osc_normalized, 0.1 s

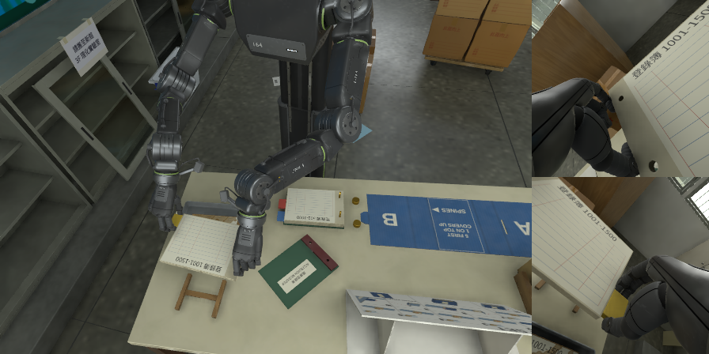R 673 -48 1026, 0 -1 -100, 98 20 0, 31, tips 12 17 104, 19 60 105, 5 60 105, -9 36 47, -18 35 43. L 690 175 1010, 0 0 -100, -98 -20 0, 29, tips 12 -11 91, 13 -68 92, 5 -36 62, -8 -34 56, -18 -33 50. Base. Camera 942 424 1720, -55 -35 -76, -45 89 -8

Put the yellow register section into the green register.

[-0.081, 0.035, -0.040, 0.000, 0.000, 0.000, 0.61, 0.000, 0.000, 0.000, 0.000, 0.000, 0.000, 0.000, 0.000, 0.000, 0.000, 0.000, 0.000, 0.000, 0.000, 0.000, -0.087, 0.034, -0.039, 0.000, 0.000, 0.014, 0.27, 0.000, 0.000, 0.000, 0.000, 0.000, 0.000, 0.000, 0.000, 0.000, 0.000, 0.000, 0.000, 0.000, 0.000, 0.000, 0.000, 0.000, 0.000]
